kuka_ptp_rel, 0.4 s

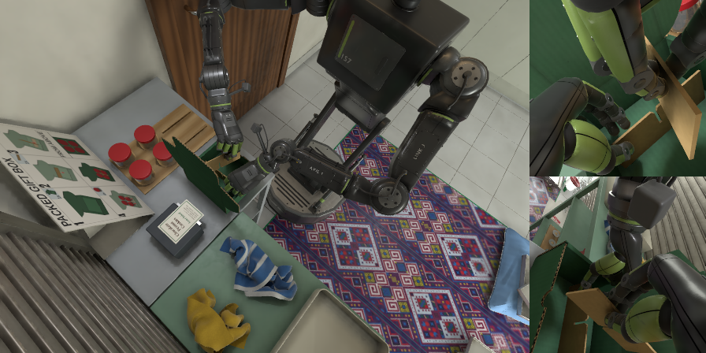R joints 70 56 -85 109 85 -32 -40, 492 -141 137, 39 12 -91, 14 97 18, 0, tips 15 41 124, 23 55 125, 7 54 126, -10 43 56, -22 42 51. L joints 59 16 -86 92 16 -62 84, 524 -76 58, 14 -21 -97, -98 13 -17, 13, tips 15 -33 125, 24 -61 126, 6 -61 126, -10 -41 66, -22 -39 60. Torso joints 456. Base. Camera 732 170 872, -34 -22 -91, -71 69 10

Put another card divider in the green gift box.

R: PTP_REL {A1 1.21, A2 -5.61, A3 1.52, A4 -8.01, A5 12.92, A6 -11.41, A7 -21.72}
L: PTP_REL {A1 0.00, A2 -0.01, A3 0.00, A4 0.05, A5 -0.03, A6 -0.05, A7 0.02}
L: GRIP(13.5)
